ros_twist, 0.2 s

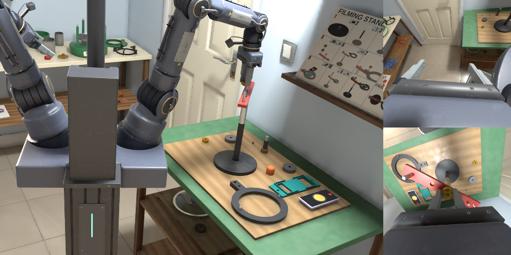R 188 -539 1158, 0 0 -100, 98 22 0, 29. L 370 205 1193, 46 -61 -64, -87 -45 -20, 110. Base. Camera -1337 -54 1717, 88 -17 -44, -14 -98 10

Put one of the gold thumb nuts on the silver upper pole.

right_twist: {linear: {x: 0.010, y: -0.043, z: -0.015}, angular: {x: 0.00, y: 0.00, z: 0.00}}
right_gripper: {position: 0.000}
left_twist: {linear: {x: 0.000, y: 0.000, z: 0.000}, angular: {x: 0.00, y: 0.00, z: 0.00}}
left_gripper: {position: 0.110}
cmd_vel: {linear: {x: 0.000, y: 0.000}, angular: {z: 0.00}}
